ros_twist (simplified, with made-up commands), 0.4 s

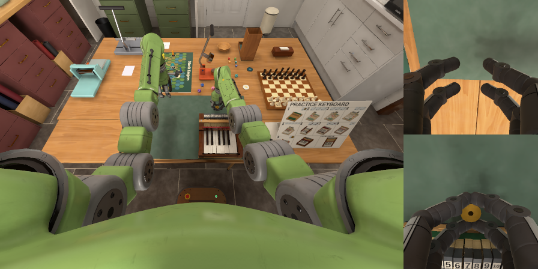R 665 -103 851, 1 0 -100, 8 -100 0, 0, tips 19 -5 146, 18 6 146, -18 7 145, -18 -5 146. L 651 198 998, 0 1 -100, -100 0 0, 27, tips 18 22 147, 18 -21 147, -18 -21 147, -18 22 147. Base. Head 0 63. Camera 100 0 1570, 45 0 -89, 0 -100 0

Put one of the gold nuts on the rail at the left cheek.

right_twist: {linear: {x: -0.091, y: 0.075, z: 0.124}, angular: {x: -0.01, y: 0.00, z: 0.82}}
right_gripper: {position: 0.000}
right_thumb: {thumb_x: 0.000, thumb_y: 0.000, thumb_z: 0.000}
right_index: {index_x: 0.000, index_y: 0.000, index_z: 0.000}
right_middle: {middle_x: 0.000, middle_y: 0.000, middle_z: 0.000}
right_ring: {ring_x: 0.000, ring_y: 0.000, ring_z: 0.000}
left_twist: {linear: {x: -0.001, y: 0.000, z: 0.001}, angular: {x: 0.00, y: 0.00, z: 0.00}}
left_gripper: {position: 0.027}
left_thumb: {thumb_x: 0.000, thumb_y: 0.000, thumb_z: 0.000}
left_index: {index_x: 0.000, index_y: 0.000, index_z: 0.000}
left_middle: {middle_x: 0.000, middle_y: 0.000, middle_z: 0.000}
left_ring: {ring_x: 0.000, ring_y: 0.000, ring_z: 0.000}
cmd_vel: {linear: {x: 0.000, y: 0.000}, angular: {z: 0.000}}
head: {pan: 0.00, tilt: 0.00}
